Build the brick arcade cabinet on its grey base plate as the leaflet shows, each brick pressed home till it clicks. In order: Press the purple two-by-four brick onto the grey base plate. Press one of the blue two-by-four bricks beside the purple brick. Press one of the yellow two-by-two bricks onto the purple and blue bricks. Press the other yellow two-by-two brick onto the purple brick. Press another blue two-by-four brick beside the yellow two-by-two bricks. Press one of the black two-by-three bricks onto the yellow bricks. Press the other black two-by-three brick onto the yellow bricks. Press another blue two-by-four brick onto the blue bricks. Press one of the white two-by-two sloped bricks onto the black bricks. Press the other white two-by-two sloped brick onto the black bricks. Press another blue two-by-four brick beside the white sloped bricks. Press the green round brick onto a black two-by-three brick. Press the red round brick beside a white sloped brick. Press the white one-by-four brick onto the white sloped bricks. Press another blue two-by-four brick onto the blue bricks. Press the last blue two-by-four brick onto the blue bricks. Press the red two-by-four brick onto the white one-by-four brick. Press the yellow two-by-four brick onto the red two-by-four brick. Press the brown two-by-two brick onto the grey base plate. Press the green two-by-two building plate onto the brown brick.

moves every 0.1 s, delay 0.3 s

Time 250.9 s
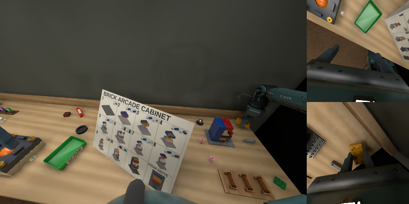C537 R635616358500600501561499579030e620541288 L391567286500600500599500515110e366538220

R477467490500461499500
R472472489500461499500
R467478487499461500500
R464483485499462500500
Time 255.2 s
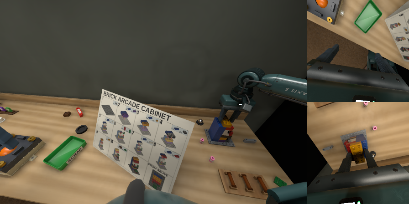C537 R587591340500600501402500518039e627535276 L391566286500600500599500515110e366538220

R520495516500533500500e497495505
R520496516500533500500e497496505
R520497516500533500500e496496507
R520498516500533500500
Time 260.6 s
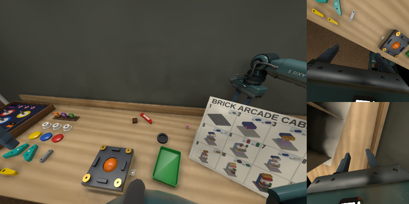C537 R608584357500600500483500599047e624531283 L391567286500600500599500515110e368538220

B504517500
B504515500
B504512500
B503510500
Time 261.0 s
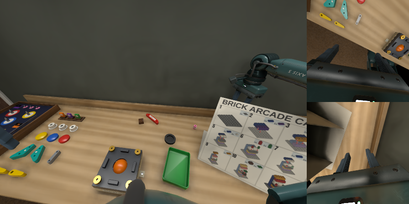C537 R608584357500600500483500599047e624531283 L391567286500600500599500515110e367538220

B502507500
B501504500
hold
hold
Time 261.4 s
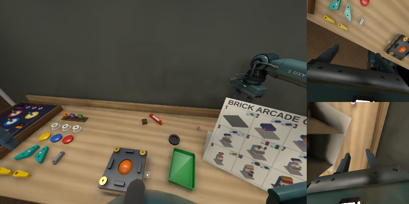C537 R608584357500600500483500599047e623531283 L391567286500600500599500515110e367538220

R500483500500500501500
R499464500
R495452500500500502500
R490449500499500503500
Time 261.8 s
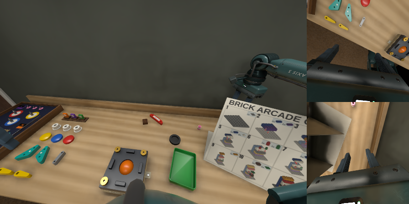C537 R608584356500600500483500599047e622531283 L391567286500600500599500515110e366538220

R476456502499500503500
R463468503499500502500
R452486504499500502500
R448502505500500502500e487492514
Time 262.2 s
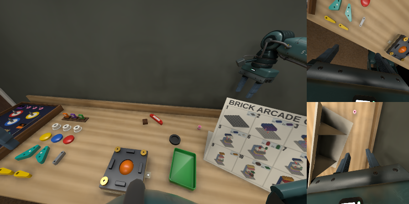C537 R605564357496600500483500599047e620526284 L391567286500600500599500515110e366538220

R447512505500500503500e487494514
R446515505500500503500
R447517504499500503500
R447517504499500503500
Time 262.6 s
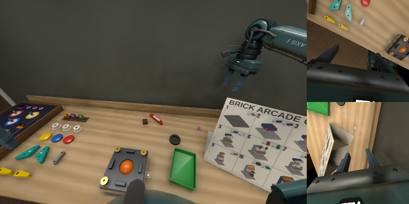C537 R585560359493600499483500599047e615521290 L391567286500600500599500515110e366538220

R447517505500500503500
R447516505500500503500
R446517505499500503500
R447517505499500503500
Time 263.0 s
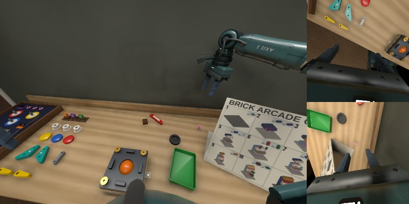C537 R562566360489599498483500599047e608521297 L391567286500600500599500515110e366538220

R447517505500500503500
R447516505500500503500e470501517
R447516505500500503500
R447516505500500503500
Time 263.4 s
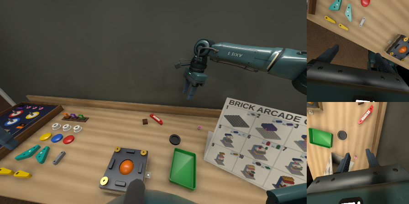C537 R540573362486599497483500599047e597522306 L391567286500600500599500515110e366538220

R448517505500500503500
R448517505500500503500
R449521505500500503500
R452526504500500503500
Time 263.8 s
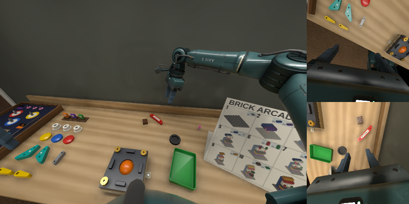C537 R517580364482598497483500599047e583524314 L391567286500600500599500515110e366538220

R459535504500500503500
R467542503500500503500
R478548502500500503500
R486549501500500503500
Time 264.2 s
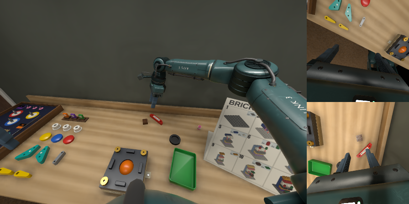C537 R496590366478597496483500599047e566529319 L391567286500600500599500515110e366538220

R494544501500500503500
R498534501
R500520501500500501500
hold
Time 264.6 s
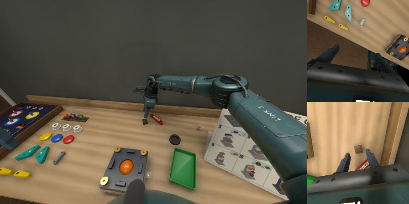C537 R487610367474597495483500599047e557541320 L391567286500600500599500515110e366538220

hold
hold
hold
hold
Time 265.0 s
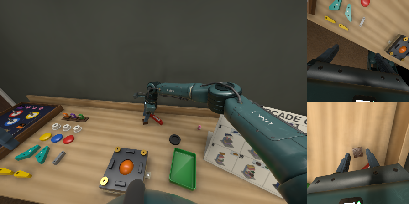C537 R487618367473596495483500599047e555546320 L391567286500600500599500515110e366538220

R501508499500500500496
R502515499
R502517499
R500513500
R499507500
